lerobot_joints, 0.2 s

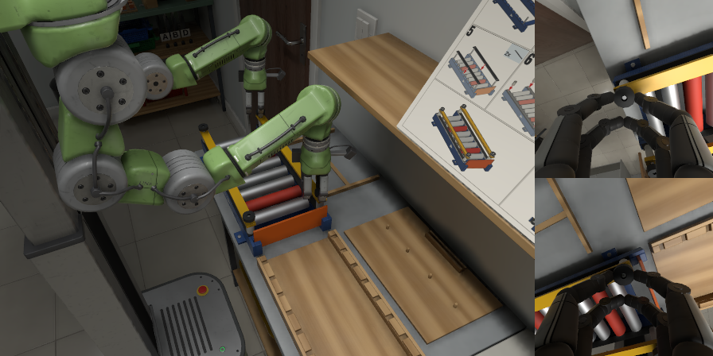R joints -5 -23 68 65 126 142 -119, 457 -158 113, 0 2 -100, -37 -93 -2, 24, tips 18 -20 146, 18 20 146, -18 7 141, -18 -6 141. L joints 6 -23 79 49 52 -139 116, 460 241 114, -7 2 -100, -37 -93 1, 24, tips 19 20 146, 18 -20 146, -18 -6 141, -18 6 141. Torso joints 776. Base. Camera 118 -758 799, 25 69 -68, 92 -39 -5
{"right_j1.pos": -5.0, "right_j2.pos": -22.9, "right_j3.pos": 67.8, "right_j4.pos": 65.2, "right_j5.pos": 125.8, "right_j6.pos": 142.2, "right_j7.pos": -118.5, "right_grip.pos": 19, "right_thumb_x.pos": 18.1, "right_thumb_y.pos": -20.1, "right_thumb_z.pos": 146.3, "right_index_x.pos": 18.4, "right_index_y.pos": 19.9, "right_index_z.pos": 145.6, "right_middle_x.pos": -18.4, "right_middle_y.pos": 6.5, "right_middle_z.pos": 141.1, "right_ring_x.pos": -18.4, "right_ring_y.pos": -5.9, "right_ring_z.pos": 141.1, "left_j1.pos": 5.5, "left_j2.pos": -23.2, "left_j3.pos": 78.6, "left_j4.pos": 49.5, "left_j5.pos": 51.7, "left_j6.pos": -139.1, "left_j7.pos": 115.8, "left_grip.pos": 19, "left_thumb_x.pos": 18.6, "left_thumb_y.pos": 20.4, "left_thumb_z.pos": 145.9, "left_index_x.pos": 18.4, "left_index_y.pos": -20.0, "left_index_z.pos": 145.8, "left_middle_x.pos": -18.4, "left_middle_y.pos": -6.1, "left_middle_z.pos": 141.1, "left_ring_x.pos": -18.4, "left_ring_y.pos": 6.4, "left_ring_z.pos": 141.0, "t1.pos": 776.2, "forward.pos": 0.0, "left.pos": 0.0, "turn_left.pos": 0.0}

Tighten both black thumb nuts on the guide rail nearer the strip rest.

{"right_j1.pos": -4.9, "right_j2.pos": -19.7, "right_j3.pos": 60.3, "right_j4.pos": 72.0, "right_j5.pos": 126.1, "right_j6.pos": 144.0, "right_j7.pos": -89.8, "right_grip.pos": 7, "right_thumb_x.pos": 18.1, "right_thumb_y.pos": -5.0, "right_thumb_z.pos": 141.1, "right_index_x.pos": 18.4, "right_index_y.pos": 0.5, "right_index_z.pos": 138.7, "right_middle_x.pos": -18.4, "right_middle_y.pos": 1.5, "right_middle_z.pos": 140.1, "right_ring_x.pos": -18.4, "right_ring_y.pos": -0.4, "right_ring_z.pos": 138.9, "left_j1.pos": 5.4, "left_j2.pos": -21.0, "left_j3.pos": 73.2, "left_j4.pos": 54.7, "left_j5.pos": 51.3, "left_j6.pos": -140.9, "left_j7.pos": 87.2, "left_grip.pos": 7, "left_thumb_x.pos": 18.5, "left_thumb_y.pos": 6.3, "left_thumb_z.pos": 140.9, "left_index_x.pos": 18.4, "left_index_y.pos": 0.3, "left_index_z.pos": 138.2, "left_middle_x.pos": -18.4, "left_middle_y.pos": -1.7, "left_middle_z.pos": 140.1, "left_ring_x.pos": -18.4, "left_ring_y.pos": 1.0, "left_ring_z.pos": 140.0, "t1.pos": 776.7, "forward.pos": 0.0, "left.pos": 0.0, "turn_left.pos": 0.0}
